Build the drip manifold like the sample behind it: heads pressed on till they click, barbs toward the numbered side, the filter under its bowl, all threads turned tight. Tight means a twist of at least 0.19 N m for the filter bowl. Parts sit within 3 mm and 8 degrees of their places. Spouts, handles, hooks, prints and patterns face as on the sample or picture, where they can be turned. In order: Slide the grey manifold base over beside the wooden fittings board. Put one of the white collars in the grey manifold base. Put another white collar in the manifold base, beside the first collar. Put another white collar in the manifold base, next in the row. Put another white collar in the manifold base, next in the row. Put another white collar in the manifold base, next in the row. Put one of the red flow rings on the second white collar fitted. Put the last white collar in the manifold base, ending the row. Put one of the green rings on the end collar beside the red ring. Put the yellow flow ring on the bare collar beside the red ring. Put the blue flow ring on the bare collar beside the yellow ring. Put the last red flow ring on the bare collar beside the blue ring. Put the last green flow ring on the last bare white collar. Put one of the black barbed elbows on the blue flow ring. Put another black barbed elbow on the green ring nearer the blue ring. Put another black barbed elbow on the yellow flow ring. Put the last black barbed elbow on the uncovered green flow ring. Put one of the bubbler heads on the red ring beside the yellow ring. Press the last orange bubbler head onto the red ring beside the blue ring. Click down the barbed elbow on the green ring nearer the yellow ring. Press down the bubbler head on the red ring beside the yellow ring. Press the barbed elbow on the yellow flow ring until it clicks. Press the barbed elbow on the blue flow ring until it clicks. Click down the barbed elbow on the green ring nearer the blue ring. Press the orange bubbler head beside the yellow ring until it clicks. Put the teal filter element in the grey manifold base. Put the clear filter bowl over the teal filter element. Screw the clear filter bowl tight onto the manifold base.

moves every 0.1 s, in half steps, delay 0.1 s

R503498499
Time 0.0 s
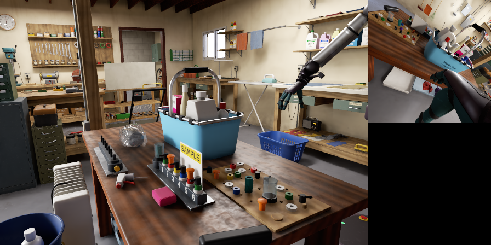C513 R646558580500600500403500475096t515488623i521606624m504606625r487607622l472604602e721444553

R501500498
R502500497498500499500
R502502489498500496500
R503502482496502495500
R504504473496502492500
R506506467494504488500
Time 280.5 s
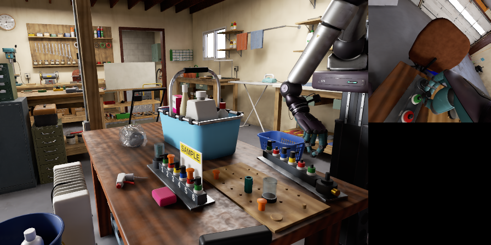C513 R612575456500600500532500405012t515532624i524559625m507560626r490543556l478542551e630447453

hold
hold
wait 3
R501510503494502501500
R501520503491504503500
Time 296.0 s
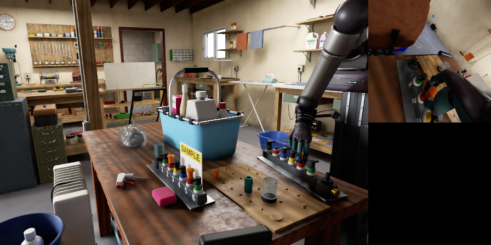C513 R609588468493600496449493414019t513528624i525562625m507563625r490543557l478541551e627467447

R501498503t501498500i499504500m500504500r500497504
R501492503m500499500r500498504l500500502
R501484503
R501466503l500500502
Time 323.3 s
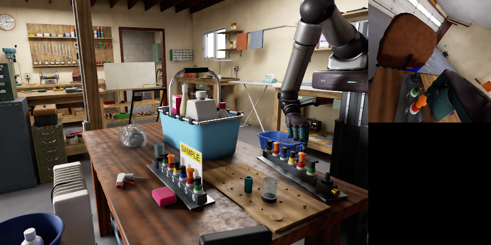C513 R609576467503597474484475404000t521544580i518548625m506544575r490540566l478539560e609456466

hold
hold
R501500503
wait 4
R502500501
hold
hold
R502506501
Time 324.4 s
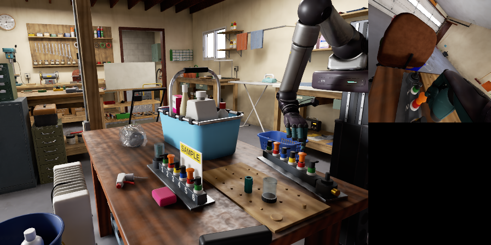C513 R608576469503597474484475404000t521544580i518548625m506544575r490540566l478539560e608457467

R501510498
R501514498
R502514501
R502514504
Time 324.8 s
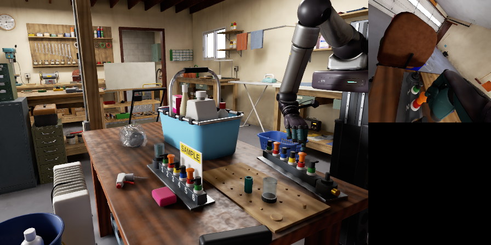C513 R608578469503597474484475404000t521544580i518548625m506544575r490540566l478539560e608459467

R502514504
R501518503
R501524503e496528495
R501528506i500496499
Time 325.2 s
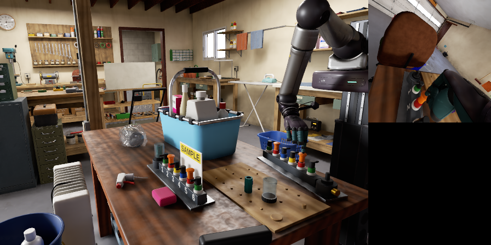C513 R608579469503596474485474405000t521544580i517551626m506544575r490540566l478539560e607460467

R501530506
R501532506i500495498
hold
R500526507i501495498
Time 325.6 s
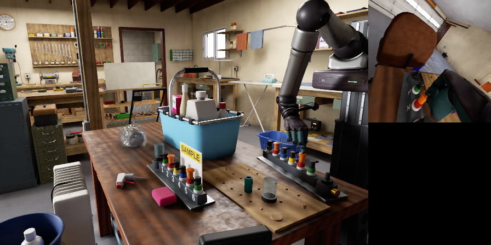C513 R609579468503596472485473405000t521544580i517550625m506544575r490540566l478539560e606462467

R500518507
R500510507
R501502506i500495498
R501500506
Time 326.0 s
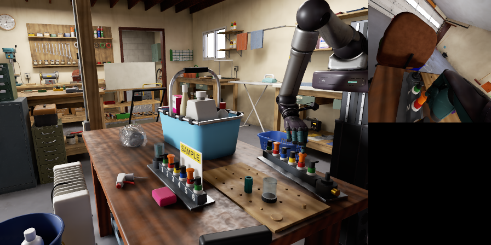C513 R608579468503596473485473405000t521544580i517549625m506544575r490540566l478539560e607461467

R500498507
R499494516i500497499
R496490527i500497499
R492488536i500499499
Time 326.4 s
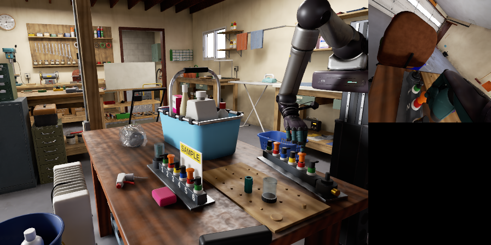C513 R608579469503597474484475404000t521544580i518544623m506544575r490540566l478539560e607460467

R489490544i500501500
R489494548
R490500546
R490510539i500502501
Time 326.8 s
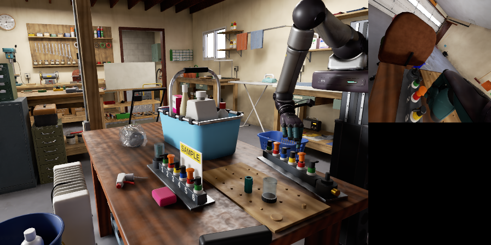C513 R606577476503597474484475404000t521543580i518544623m506544575r490540566l478539560e604460470

R494518530
R496516519
Ri499502501
R501502503
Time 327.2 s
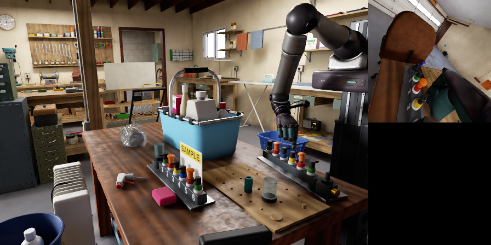C513 R605579481503597474484475404000t521544580i518546624m506544575r490540566l478539560e601464474

hold
hold
R502506501e502512494
R502512501
R502516501
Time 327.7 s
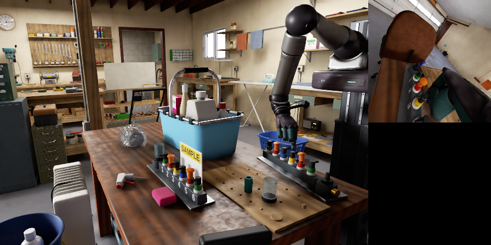C513 R605580481503597474484475404000t521544580i517546624m506544575r490540566l478539560e601465474

R499516502
R501514503
R501514503
R501520503i500502501
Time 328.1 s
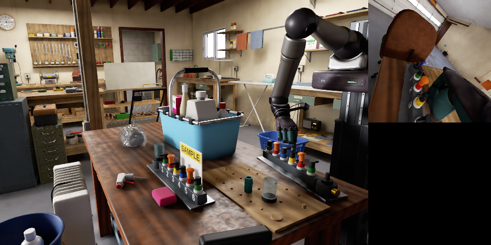C513 R605582481503597474485475404000t521544580i517546624m506544575r490540566l478539560e600467473

R501524503
R501530506i500502501
R501532506
R502534504i499501500
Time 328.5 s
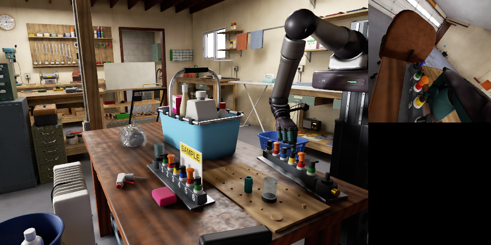C513 R605582481503596473484474405000t521544580i518548625m506544575r490540566l478539560e600468474

Ri499502501
R501528503
R499520502
R498514499i499500500
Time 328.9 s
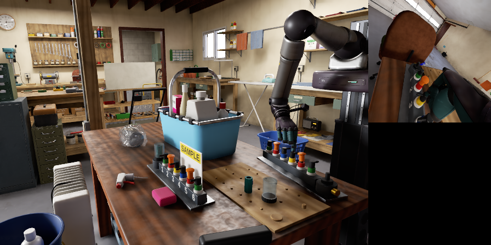C513 R605582482503596472484473405000t521544580i517549625m506544575r490540566l478539560e600469474

R498506499i500499500
R500500500
R499494502
R498488511
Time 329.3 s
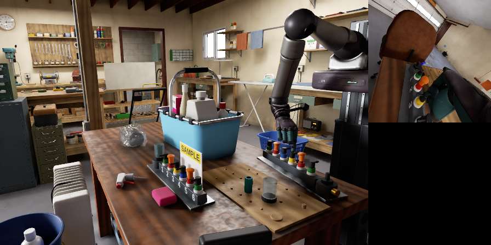C513 R605582481503596473484474405000t521544580i517548625m506544575r490540566l478539560e600468474

R496484524i500499500
R494484537
R492488543
R488494545
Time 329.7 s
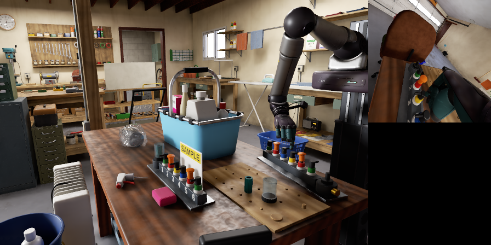C513 R604580484503597474484475404000t521544580i517547624m506544575r490540566l478539560e600466475

R488498545e484514523
R491502538e486518520
R494504530e490518515
R497502518
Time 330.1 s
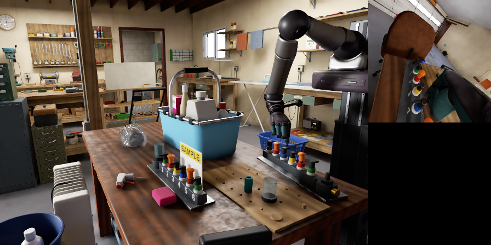C513 R602580491503597474484475404000t521544580i517547624m506544575r490540566l478539560e597468479

hold
hold
hold
R502506501
R502510501
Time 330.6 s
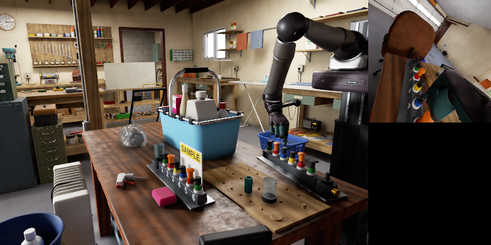C513 R601580494503597474484475404000t521544580i517547624m506544575r490540566l478539560e596469480

R501512503
R501512503
R501514503
R502516501
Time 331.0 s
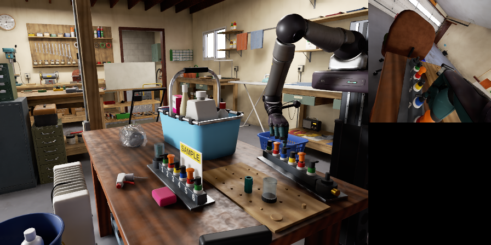C513 R601582494503597474484475404000t521544580i517547624m506544575r490540566l478539560e596470481

R503518502
R503524502i500501501
R502526504i500501500
R502530504
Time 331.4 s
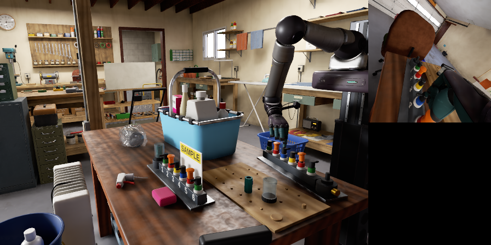C513 R601582494503596473484474405000t521544580i517547624m506544575r490540566l478539560e595471482

Ri500499500
R502532501
R502528501i500497499
R500520500i500499500
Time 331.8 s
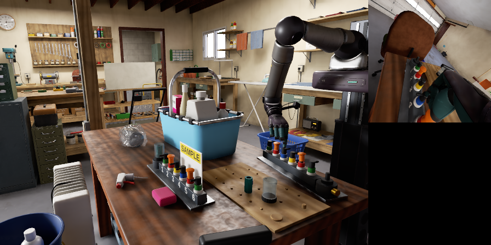C513 R602582494503596472484473405000t521544580i517549625m506544575r490540566l478539560e595472482

R500512500
R501504498
R501496498
R502488501
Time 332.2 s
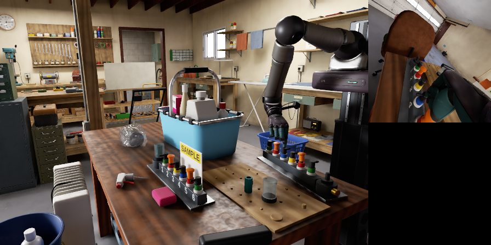C513 R601582494503596473484474405000t521544580i517548624m506544575r490540566l478539560e595471482

R500478510
R498470520
R490472546
R483480571e481508538
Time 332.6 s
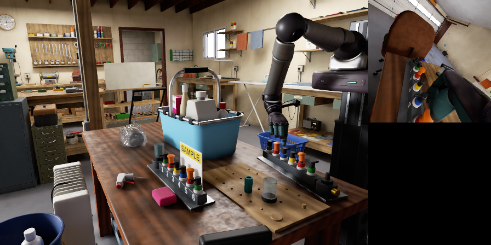C513 R601580494503597474484475404000t521544580i517547624m506544575r490540566l478539560e595469482

R479490583
R478498585
R481510577
R484518569
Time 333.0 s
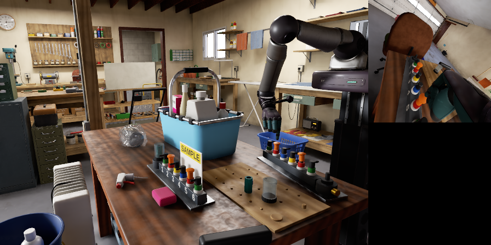C513 R598577507503597474484475404000t521544580i517547624m506544575r490540566l478539560e592470489

R487518554
R490510539
R497504522
R500500510
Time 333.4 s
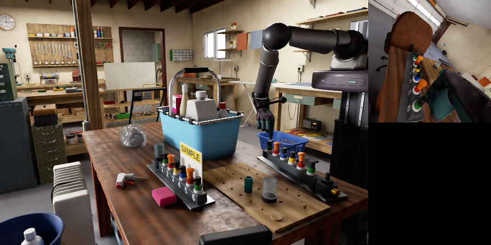C513 R595580517503597474484475404000t521544580i517547624m506544575r490540566l478539560e589475497

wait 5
R501500498
hold
hold
hold
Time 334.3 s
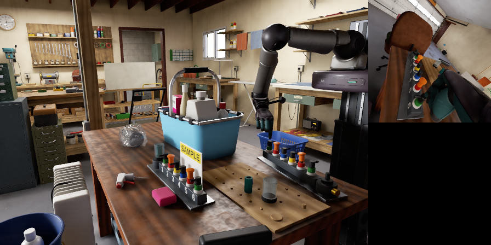C513 R595580518503597474484475404000t521544580i517547624m506544575r490540566l478539560e588475498

R503504499
R501508498
R501512498
R502512501
R502514501
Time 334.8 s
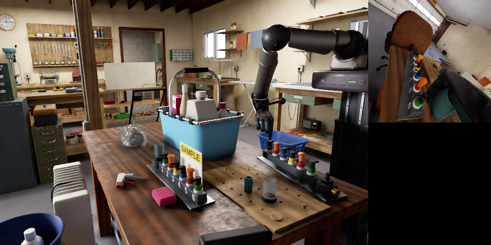C513 R595581518503597474484475404000t521544580i517547624m506544575r490540566l478539560e588476498

R503514502
R502516501
R502522501
R501526503i500501500
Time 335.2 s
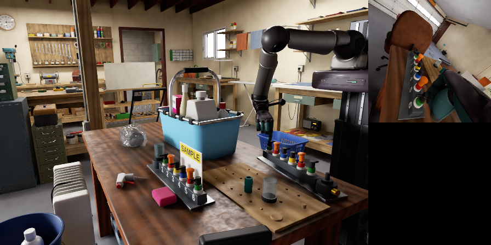C513 R595582518503596474484474405000t521544580i517548624m506544575r490540566l478539560e588477499

R502528504
Ri500502501
hold
R502524501
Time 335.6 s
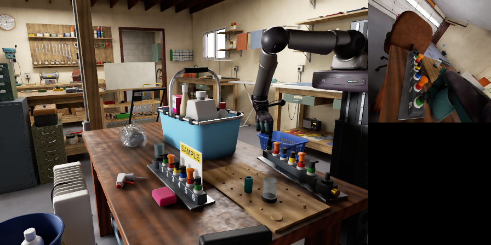C513 R595583518503596473484474405000t521544580i517548625m506544575r490540566l478539560e588478499

R503518499
R501510498i500499500e502508489
R501502498i500498499
R501496498
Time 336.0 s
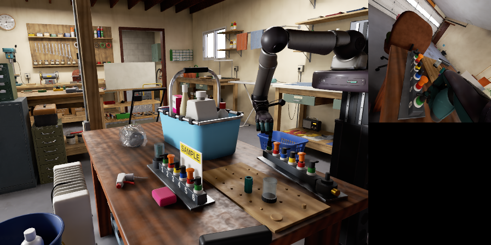C513 R595582518503596473484474405000t521544580i517550625m506544575r490540566l478539560e588478499

R501490498i500498499
R503480499506500502500i499501500
R503470499511500502500i500499500
R504466498518500503500i500499500
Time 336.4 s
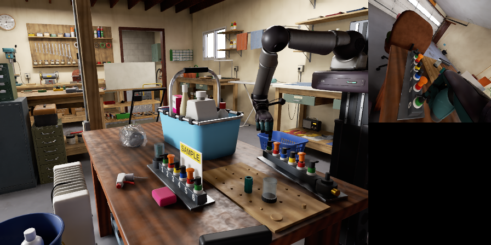C513 R595581518503597475484475404000t521544580i517548624m506544575r490540566l478539560e589476497

R503466495528500502500i500499500
R502470494532500503500
R502476494531498504500
R502484497524500504500
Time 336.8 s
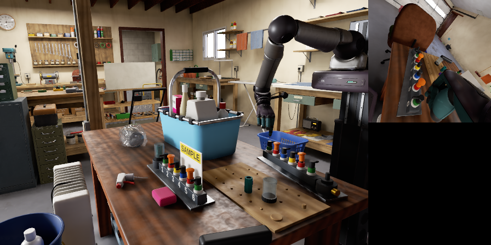C513 R595576518502599488485489402000t521544580i517548625m506544575r490540566l478539560e593468488

R502492497516500501500
hold
hold
hold
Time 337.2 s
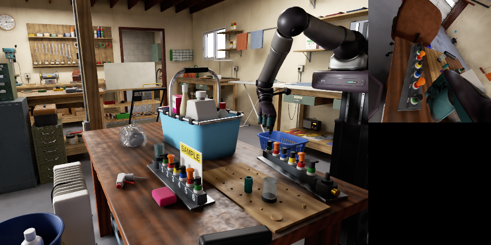C513 R595574518500600500485500401000t521544580i517548625m506544575r490540566l478539560e597464481

hold
hold
R502500497
R506500485497500501500
R510500471494500501500e509498484
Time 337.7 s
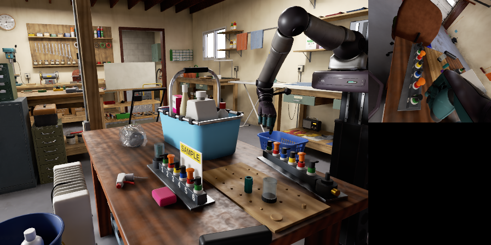C513 R595574517500600500485500401000t521544580i517548625m506544575r490540566l478539560e597464481

R517498446491500499500e516494477
R523498424487500498500e522488469
R529498401484500499500e529482462
R533500389481500499500e531480458
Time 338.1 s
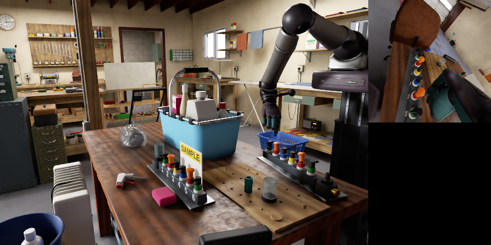C513 R598574507501600494485495401000t521544580i517548625m506544575r490540566l478539560e599463477

R537500382480500498500e533482459
R537500382480500498500
R534498390482500497500
R531500402484500499500
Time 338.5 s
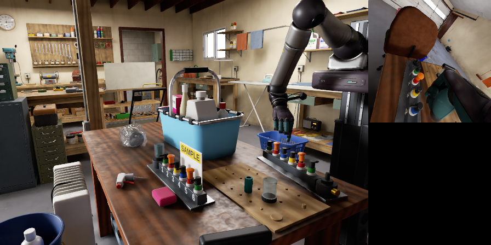C513 R603574489502599485485485402000t521544580i517548625m506544575r490540566l478539560e605460470

R524500419487500498500
R519500438488500499500
R514502459491500499500
R509504477e507508490
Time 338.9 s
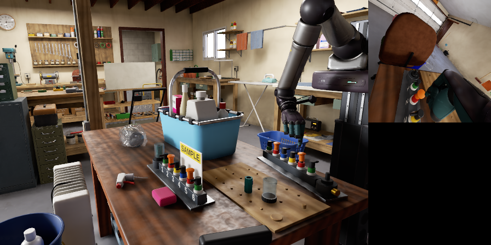C513 R607574472503597476485477404000t521544580i517548625m506544575r490540566l478539560e609457466

R505508489
R502510497
R502508501
R501506503
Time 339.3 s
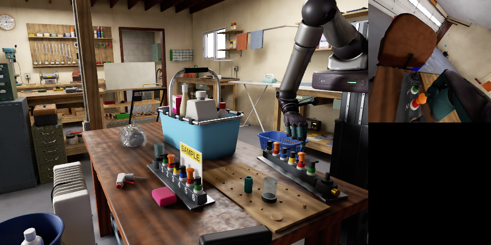C513 R608575470503597475485475404000t521544580i517548625m506544575r490540566l478539560e610458464

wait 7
R501498503
hold
hold
R502504504
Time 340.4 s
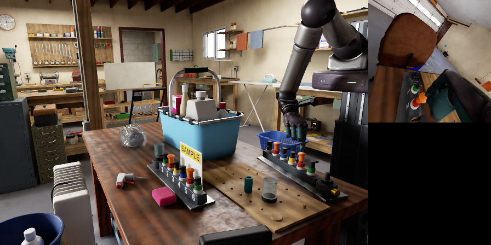C513 R608576470503597475485475404000t521544580i517548625m506544575r490540566l478539560e610459465

R501508506
R501510506
R499510504
R501510503
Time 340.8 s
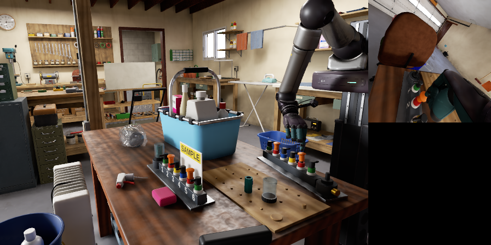C513 R608577471503597475485475404000t521544580i517548625m506544575r490540566l478539560e609460465

R502508501
R501504498
R502502497
R501502496
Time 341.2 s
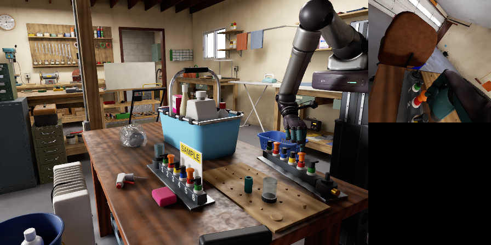C513 R608578470503597474485475404000t521544580i517548624m506544575r490540566l478539560e608462465

R502502494
R501504496
R501508498
R502510501
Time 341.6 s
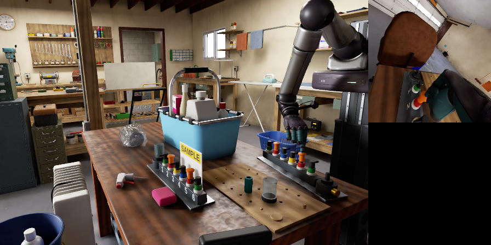C513 R608578469503597474485475404000t521544580i517547624m506544575r490540566l478539560e609461464

R501512503
hold
hold
hold
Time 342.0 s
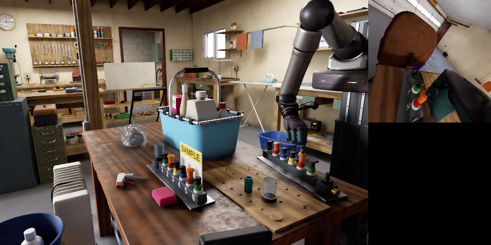C513 R608579469503596474485474405000t521544580i517551625m506544575r490540566l478539560e609462465

Ri501496499
hold
R503508507i501495498
R504508508i501494498
R506508509
R505508511i500495498
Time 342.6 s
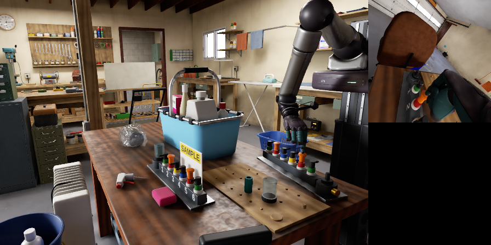C513 R608579469503596474485474405000t521544580i517552626m506544575r490540566l478539560e608462465

Ri501494498
Ri501494498
R503508507i501492498
Ri501491497
hold
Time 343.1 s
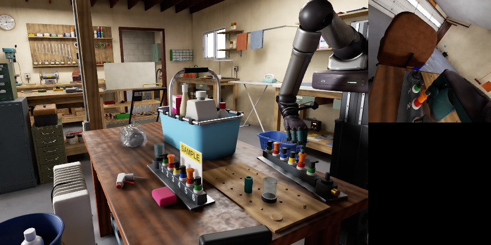C513 R608579470503596474485474405000t521544580i516554626m506544575r490540566l478539560e608462465

Ri502490497
Ri501492497
hold
Ri501495498
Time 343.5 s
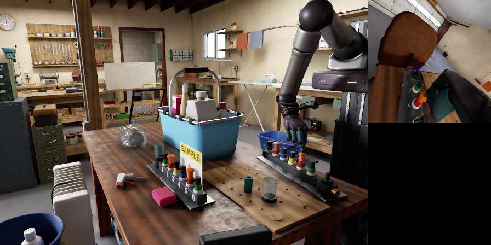C513 R609579470503596474485474405000t521544580i518545624m506544575r490540566l478539560e608462465

hold
R501506506
R501502503
R501500503i500496498
hold
R501498503i500499500
